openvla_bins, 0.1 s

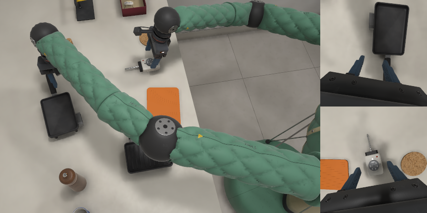R -37 -199 1121, -29 44 85, -25 -89 38, 76. L -358 -89 1043, 1 63 78, -98 16 -12, 53. Camera 1017, 4 -40 -92

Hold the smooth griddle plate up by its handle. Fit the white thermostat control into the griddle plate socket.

128 131 133 127 128 129 176 119 131 126 138 123 122 122
